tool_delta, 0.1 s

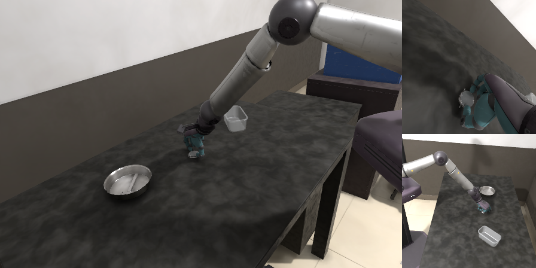R -73 533 812, 0 100 -1, -57 1 82, 21, tips 16 22 107, 18 69 107, 6 45 63, -10 43 56, -22 42 51. Camera 537, -5 48 88, 100 9 0

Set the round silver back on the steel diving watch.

R500500504499499549485t501512496i501489497m500500500r500500500l500500500
